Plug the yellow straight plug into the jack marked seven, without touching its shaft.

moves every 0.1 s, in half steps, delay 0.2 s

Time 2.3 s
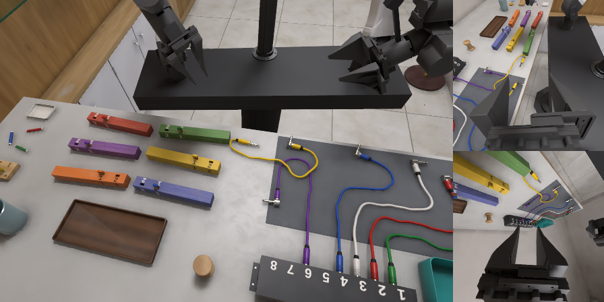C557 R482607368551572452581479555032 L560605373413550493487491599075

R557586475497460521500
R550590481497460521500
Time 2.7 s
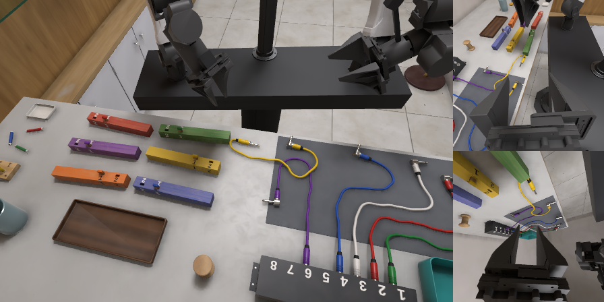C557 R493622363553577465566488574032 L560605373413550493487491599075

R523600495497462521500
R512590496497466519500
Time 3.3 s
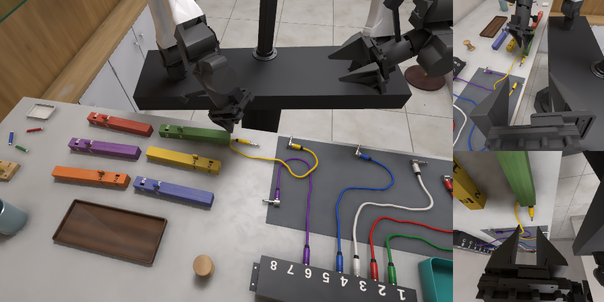C557 R500645360549585480539499592032 L560605373413550493487491599075

hold
hold
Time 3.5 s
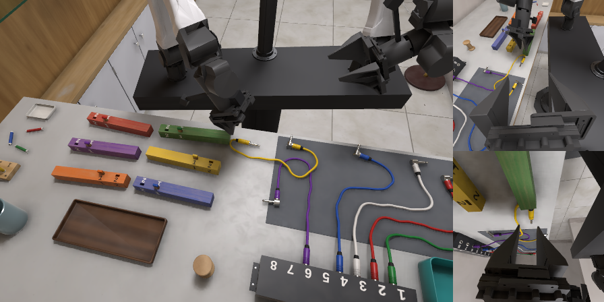C557 R500646360548585481538499593032 L560605373413550493487491599075

R514512496498494500500
R534516487497488496500
R544528483497482496500
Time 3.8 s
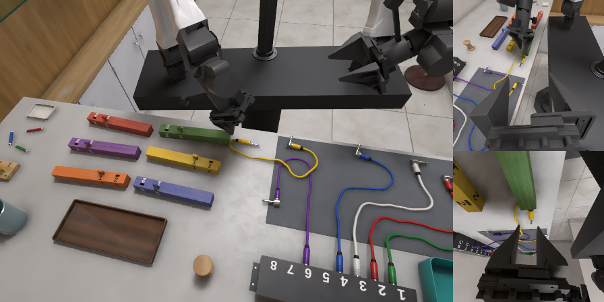C557 R500646360548585481538499593032 L560605373413550493487491599075

R544538481495478497500
R530548487496484499500
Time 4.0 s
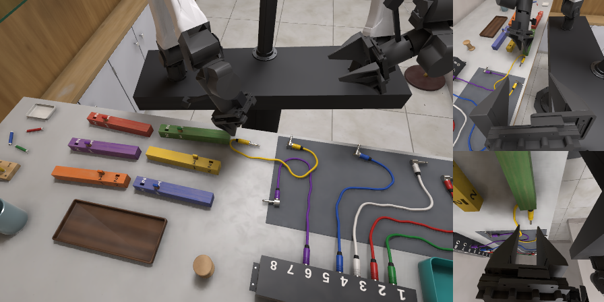C557 R503648360549585483534499594032 L560605373413550493487491599075

R514556500500492502500
R505552505500498502500
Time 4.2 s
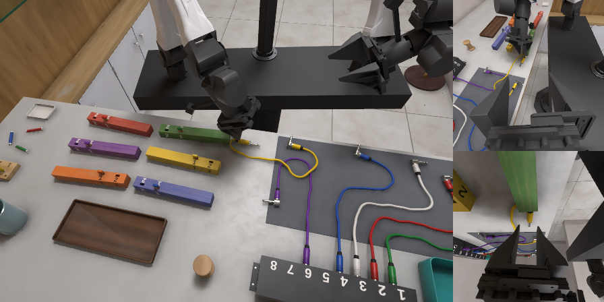C557 R505652359550585485529499596032 L560605373413550493487491599075

R498544510
R497532508
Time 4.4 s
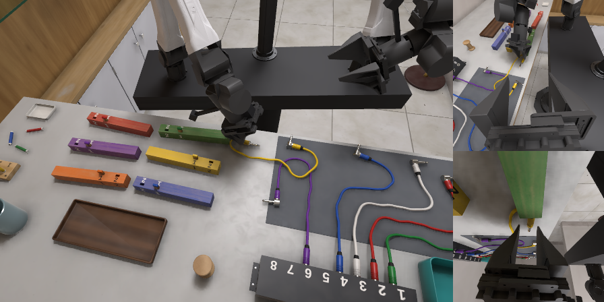C557 R507656358550585486527500596032 L560605373413550493487491599075

R497520508503500504500
hold
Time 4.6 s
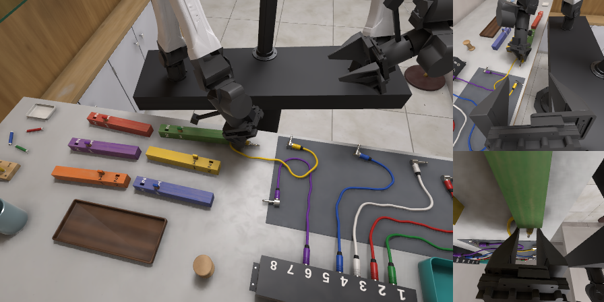C557 R507660358550585486527500596032 L560605373413550493487491599075

hold
R497520508503498504468
hold
R498520510
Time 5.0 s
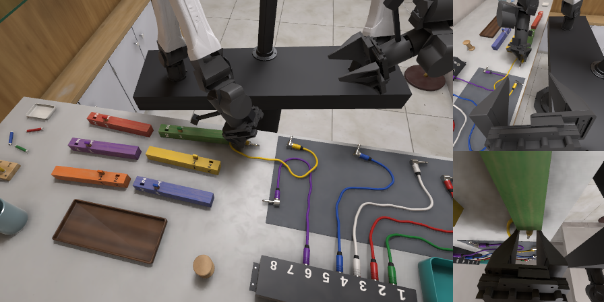C557 R507660358550585486527500596032 L560605373413550493487491599075

hold
R498514512507500503500
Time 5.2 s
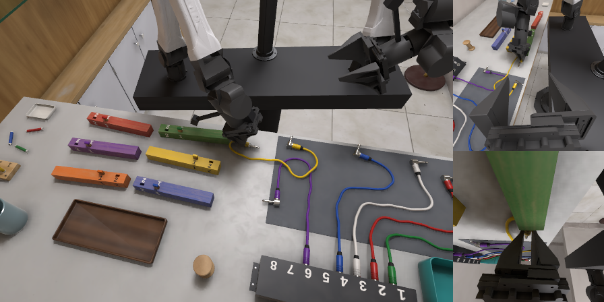C557 R507660358550585485527501596013 L560605373413550493487491599075

R501494508506504501500
R506472499508512497500
R519446477512532488500
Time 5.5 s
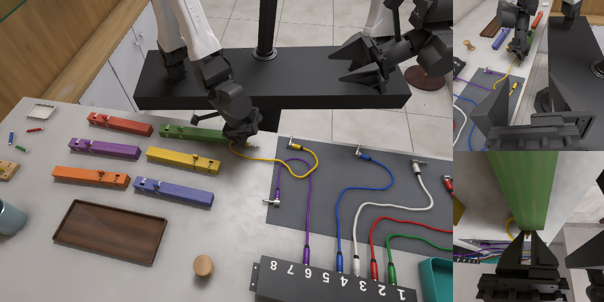C557 R507660358550585485527501596013 L560605373413550493487491599075

R535426448513552476500
R548424414510564470500
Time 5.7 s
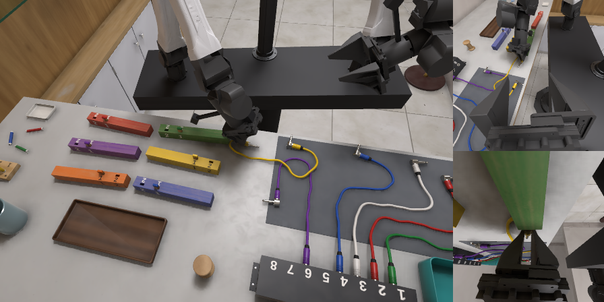C557 R507659358549586486530498595013 L560605373413550493487491599075

R551434395509566468500
R557456380509566468500
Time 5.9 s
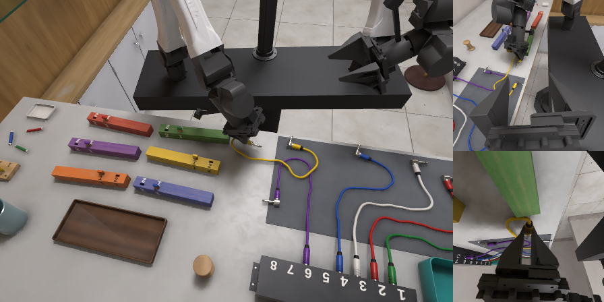C557 R509654355551584482545491589013 L560605373413550493487491599075

R557482376512564472500
R555500377512562474500
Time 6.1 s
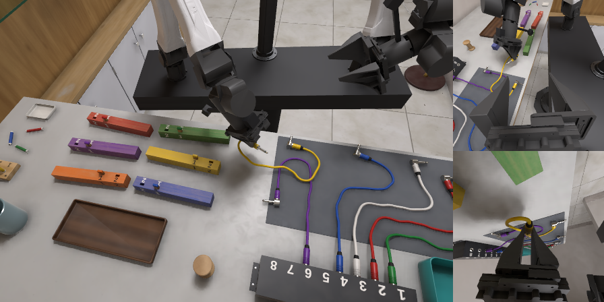C557 R514647346555579474562483576013 L560605373413550493487491599075

R552506375511560476500
R550510373510562474500
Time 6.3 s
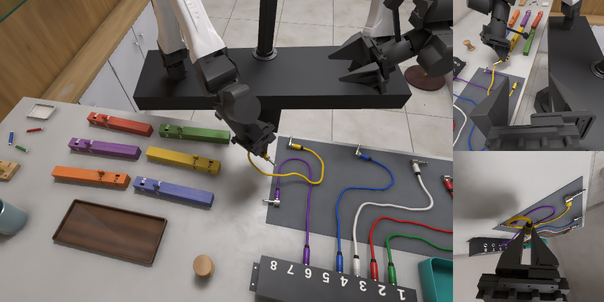C557 R520645335556576465575473560013 L560605373413550493487491599075

R546514372510564472500
R536522375510566472500
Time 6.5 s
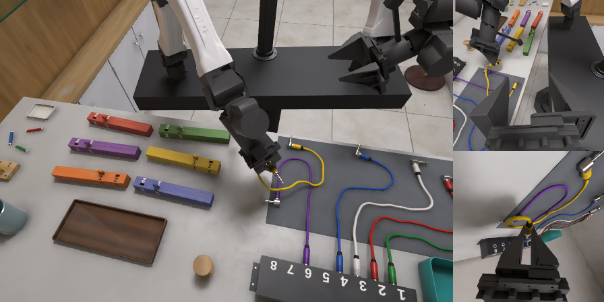C557 R525646324554574458583464543013 L560605373413550493487491599075

R527528383510564474500
R515526409507550479500
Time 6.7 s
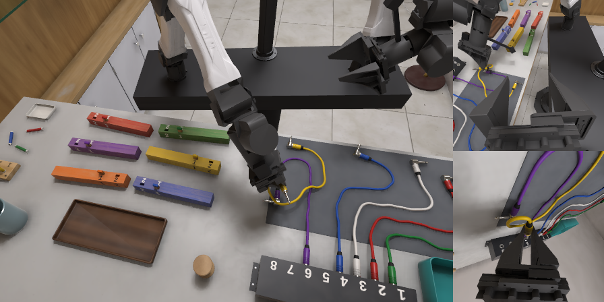C557 R531648311549571449586453518013 L560605373413550493487491599075

R504520431504536483500
R499510450501522490500
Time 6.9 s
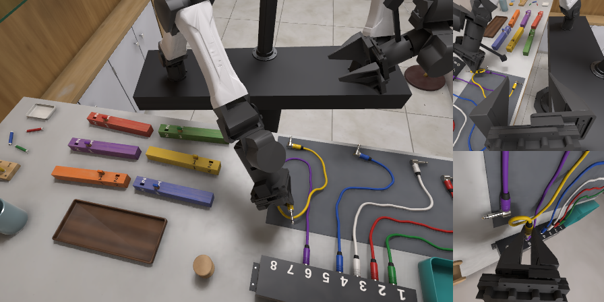C557 R533650303545570444585448502013 L560605373413550493487491599075

R498500460
R498496472
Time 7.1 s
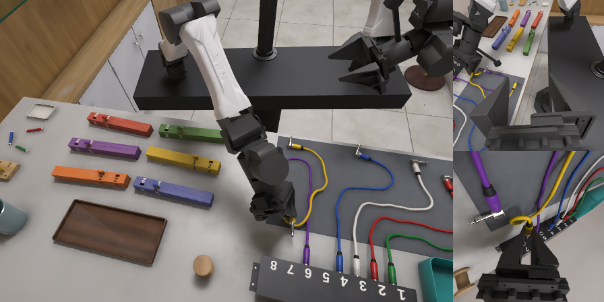C557 R533653296541569440581443489013 L560605373413550493487491599075

hold
R494504487
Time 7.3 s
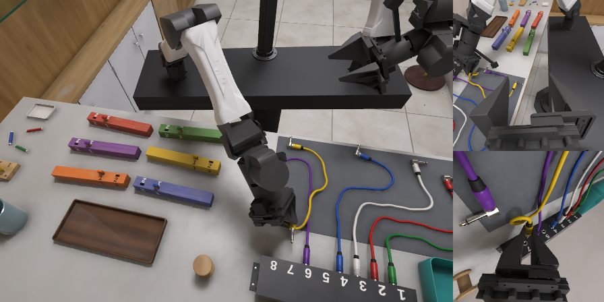C557 R533653294541569440581442488013 L560605373413550493487491599075

hold
hold
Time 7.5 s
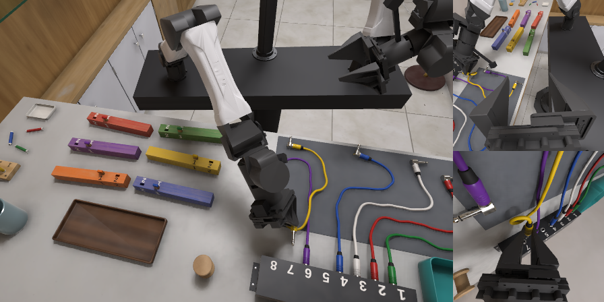C557 R534652293541568439580441488013 L560605373413550493487491599075

R493508481500502500500
R492510471502502500500
R489510467
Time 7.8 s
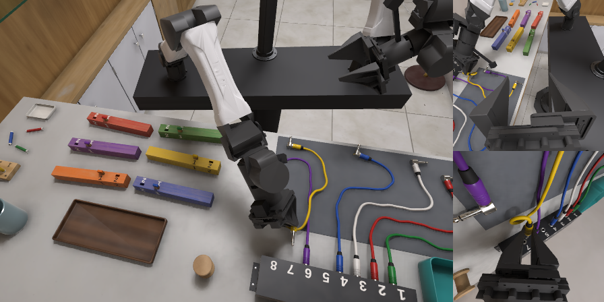C557 R533652293541568439580442488013 L560605373413550493487491599075

R489508469
R492506473502500500500
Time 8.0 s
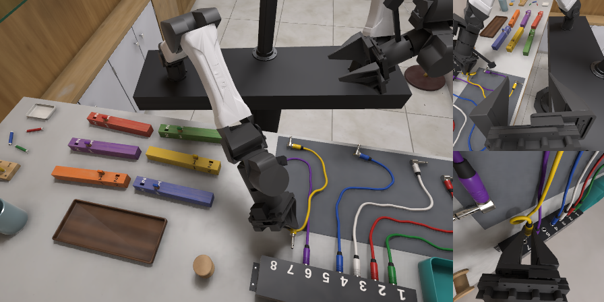C557 R533653291540568439580442488013 L560605373413550493487491599075

R495506479
hold
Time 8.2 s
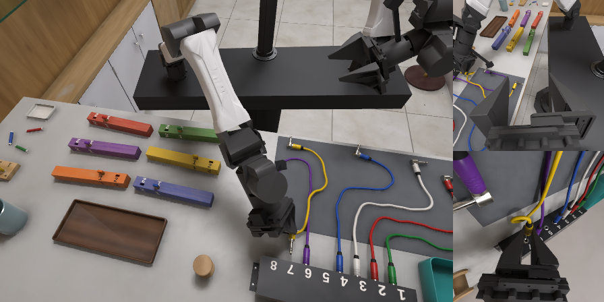C557 R532653288540569439580442487013 L560605373413550493487491599075

hold
hold
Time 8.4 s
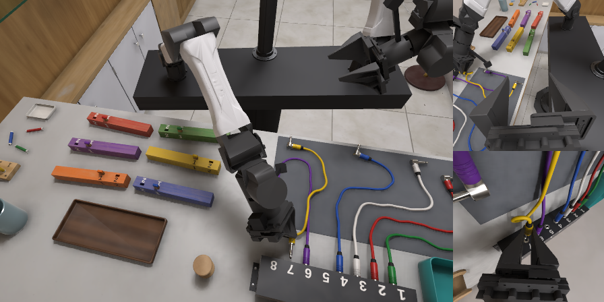C557 R532653287540569439580442487013 L560605373413550493487491599075

R494506489
R492506485
R491504483
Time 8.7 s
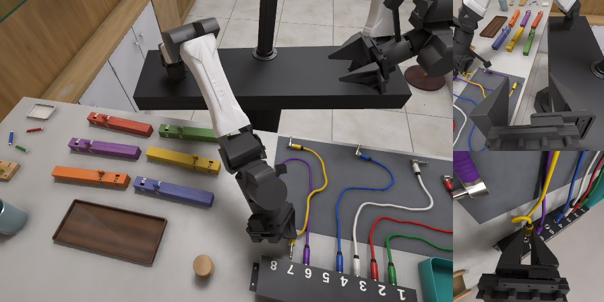C557 R532653287540569439580442487013 L560605373413550493487491599075

R494504487
R496504488
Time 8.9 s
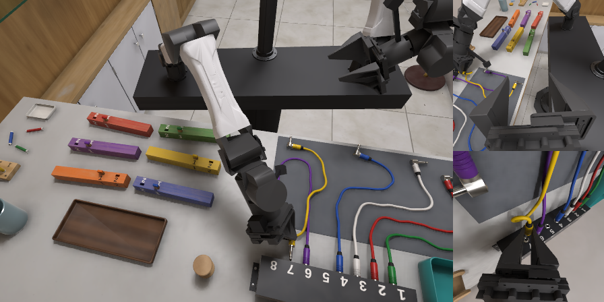C557 R531653286540569439580442487013 L560605373413550493487491599075

R497506490
hold
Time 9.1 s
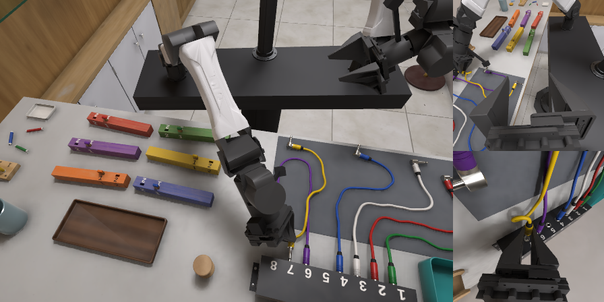C557 R531653285540569439580442486013 L560605373413550493487491599075

R497504492500500498500
hold
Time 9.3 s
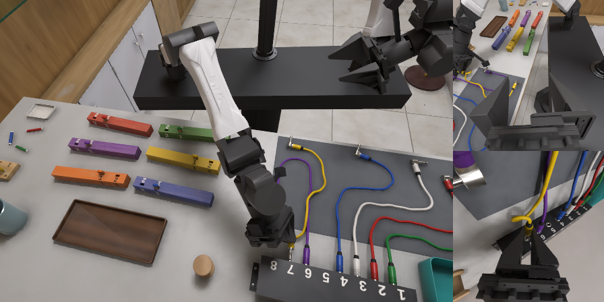C557 R531653285540569440580442486013 L560605373413550493487491599075

R497506492
R494502489498502498500
R488476471490508498500
R479456453481514497500
R473464443482514499500
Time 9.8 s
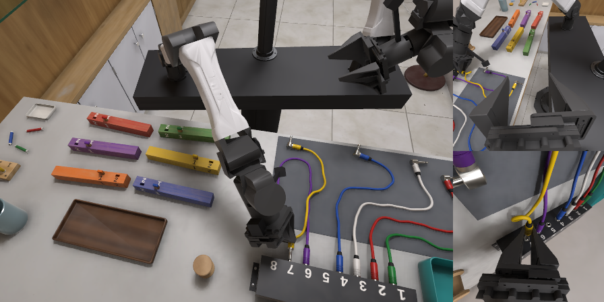C557 R531653285540569440580442486013 L560605373413550493487491599075

R470474434480514501500
R464468420478516499500
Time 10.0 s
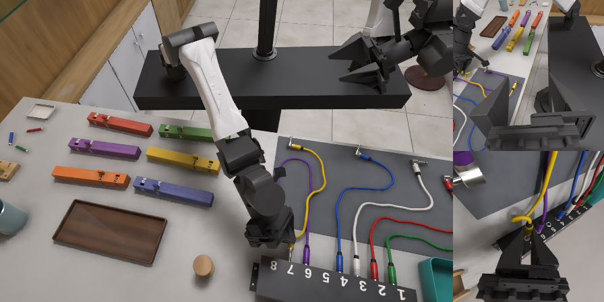C557 R530653284539569439580442486013 L560605373413550493487491599075

R457456411473518498500
R443434389463524497500
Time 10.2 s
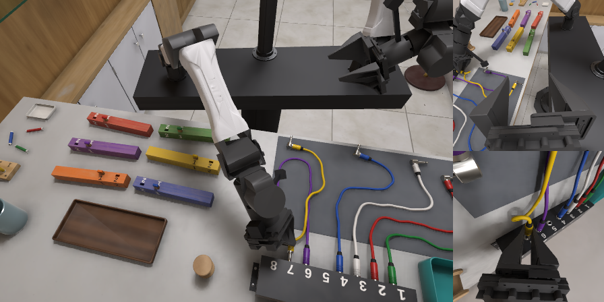C557 R530653282538568438580442486013 L560605373413550493487491599075

R429412363453530497500
R412388343445536496500
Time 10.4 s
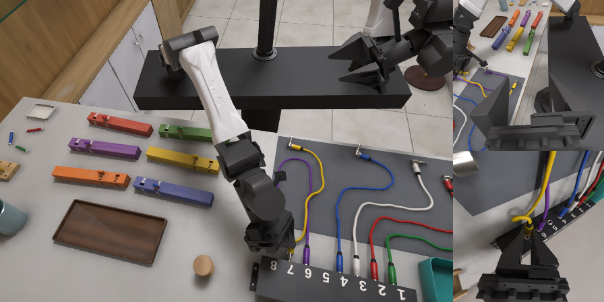C557 R530653281538568437580442485013 L560605373413550493487491599075

R397368321435544496500
R381360309428550494500
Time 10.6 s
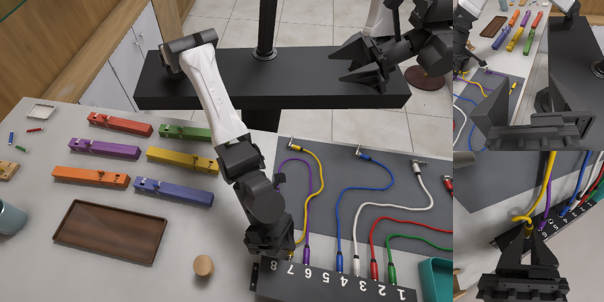C557 R529653279537568437581443486013 L560605373413550493487491599075

R368354303424554495500
R362356308427556497500
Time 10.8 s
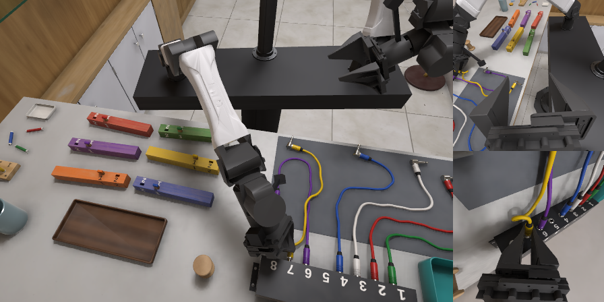C557 R528653277537568437581443485013 L560605373413550493487491599075

R359358311427558499500
R357358311
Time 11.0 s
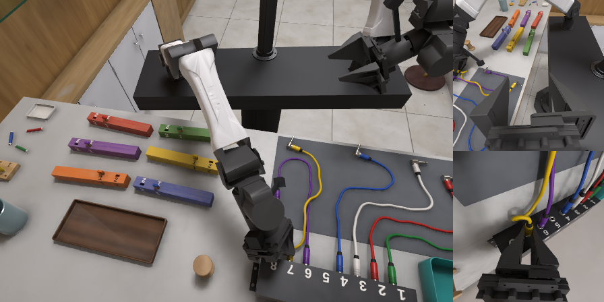C557 R528653276537568437581443485013 L560605373413550493487491599075

hold
hold
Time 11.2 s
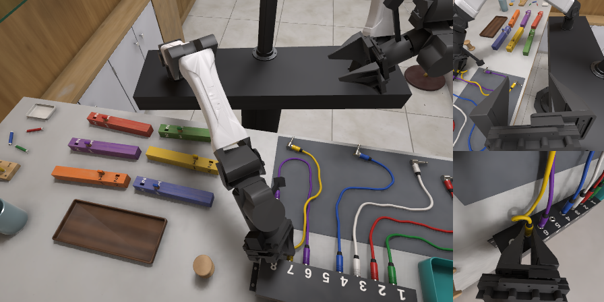C557 R528653276536569437581444485013 L560605373413550493487491599075

R397348333428548492500
R430344355434538490500
R454366379444530488500
R474394407456520490500
R491420439470512490500
R510442470482504490500
R525466502497496490500
R532482528505490491500
R522472509499496492500
R508460485491502493500
R510460482489502492500
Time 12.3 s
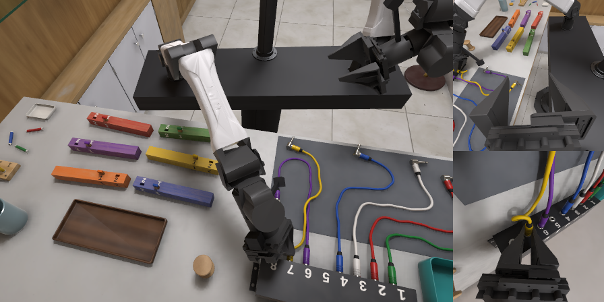C557 R530653278539569439581443486013 L560605373413550493487491599075

R512458486
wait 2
R510458484489502494512
hold
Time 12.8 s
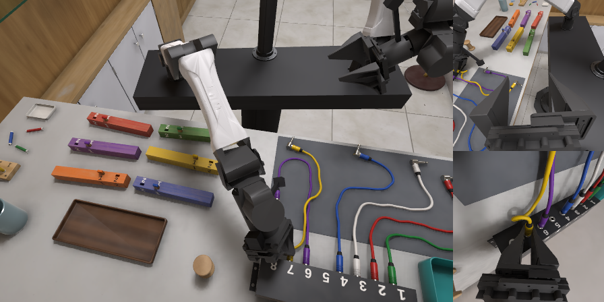C557 R530653278539569439581442487013 L560605373413550493487491599075

hold
hold
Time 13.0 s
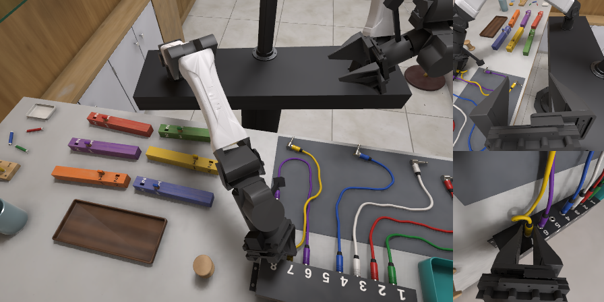C557 R530653278539569439581443487025 L560605373413550493487491599075

R508456487
R501448496491502493500
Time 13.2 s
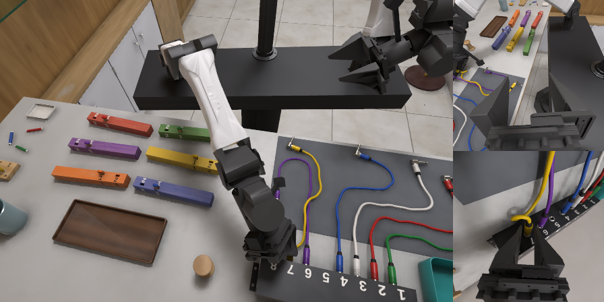C557 R530653278539569438581442487025 L560605373413550493487491599075

R489440510
R482430531498500498500
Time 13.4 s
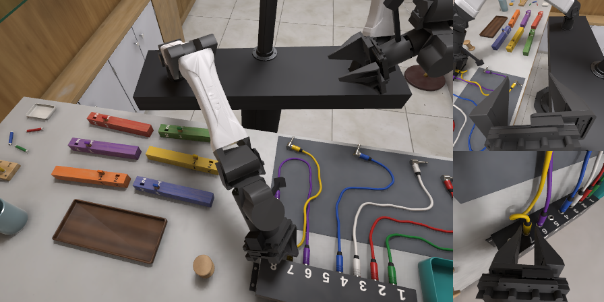C557 R530651277539568438580442487025 L560605373413550493487491599075

R474416542502500500521
R465408554511500504500
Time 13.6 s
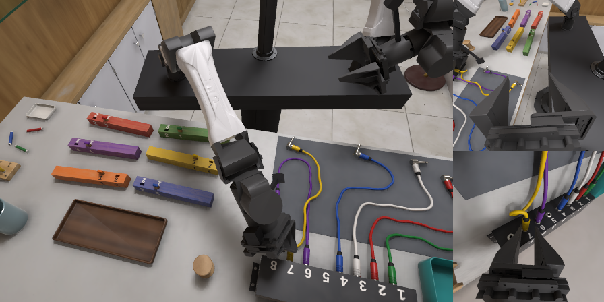C557 R528647281539568438580442487025 L560605373413550493487491599075

R457410565518500512500
R454416571520500513500
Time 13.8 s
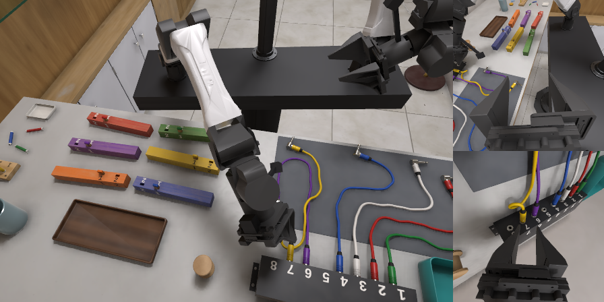C557 R526639285538570439581443486046 L560605373413550493487491599075

R456422569518502512500
R462428554509502507500
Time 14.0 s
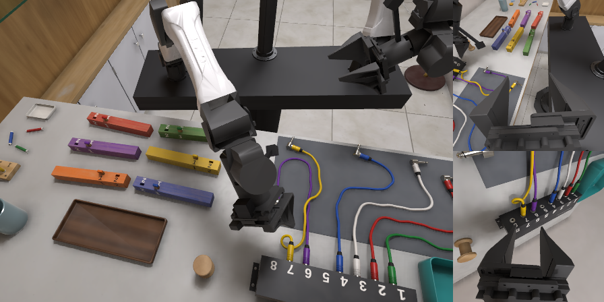C557 R522632292535576445584448482046 L560605373413550493487491599075

R468438541503502504500
R476458526
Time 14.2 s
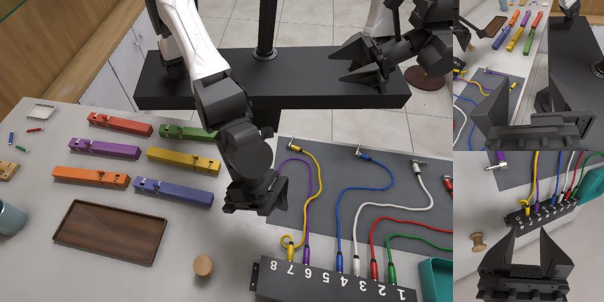C557 R519626298533579449585451479046 L560605373413550493487491599075

R484478513
hold
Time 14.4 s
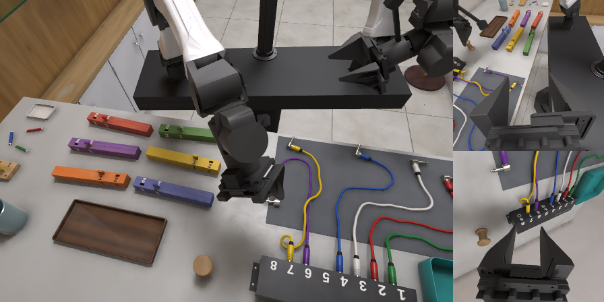C557 R517623300533579449585451479046 L560605373413550493487491599075

R487494506
hold
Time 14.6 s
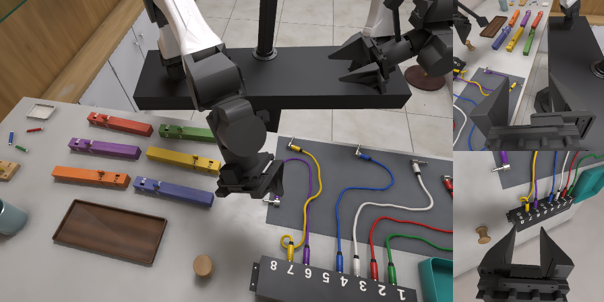C557 R517622300533579448584451479046 L560605373413550493487491599075

hold
hold
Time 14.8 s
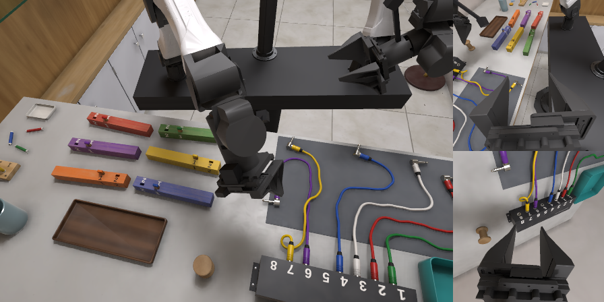C557 R517622301533579448585451479046 L560605373413550493487491599075

hold
hold
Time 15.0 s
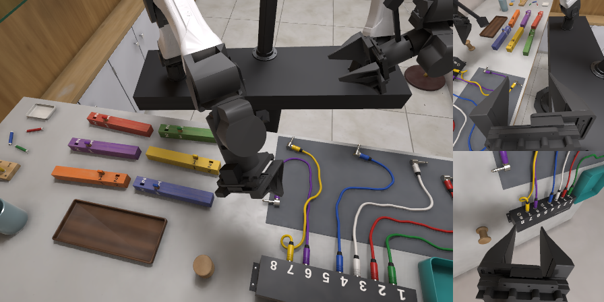C557 R517622301533579448585451479046 L560605373413550493487491599075

hold
hold
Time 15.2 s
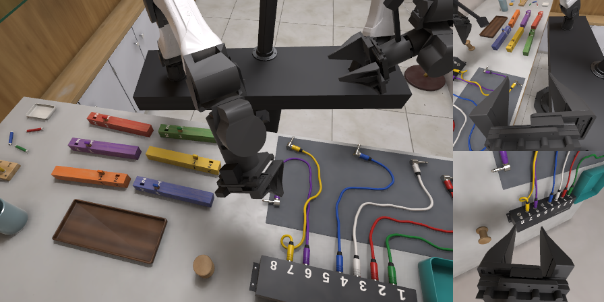C557 R517622301533579448585451479046 L560605373413550493487491599075

done
